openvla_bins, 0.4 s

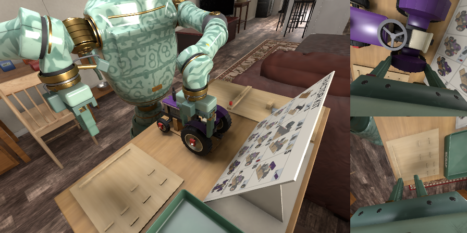R -212 27 430, 10 78 61, 76 33 -56, 29. L 69 35 560, 11 78 62, 76 34 -56, 84. Base. Camera 498, -9 -78 -61

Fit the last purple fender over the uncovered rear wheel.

128 128 128 128 128 128 67 128 128 128 128 128 128 223 128 128 128
